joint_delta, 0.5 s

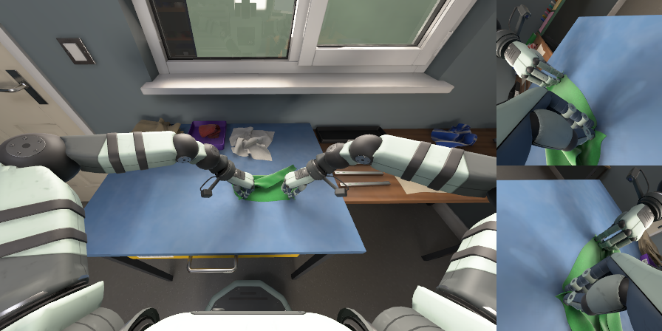R joints 120 51 56 111 38 -31 -109, 432 -149 833, 0 0 -100, 0 100 0, 0, tips 12 33 105, 18 44 106, 4 46 106, -10 38 102. L joints 114 31 64 109 32 -20 -92, 431 14 834, 0 -1 -100, 0 100 -1, 0, tips 12 -33 105, 19 -42 106, 4 -43 106, -11 -38 103. Torso joints 598. Base. Head 0 49. Camera 131 0 1329, 66 0 -75, 0 -100 0

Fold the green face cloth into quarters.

R543496510499526466525500t502517493i499490496m500493497r500501500 L537501514498516466529500t502485494i498509497m500507497r500499500
